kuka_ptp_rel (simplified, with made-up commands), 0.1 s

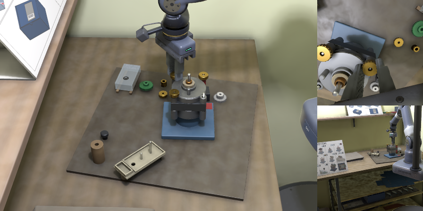R joints 31 36 83 0 61 134, 464 -241 149, 0 0 -100, 26 -97 0, 22. Torso joints 476. Camera 823 742 942, -23 -72 -65, -95 32 -2

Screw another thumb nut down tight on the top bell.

GRIP(0.3)
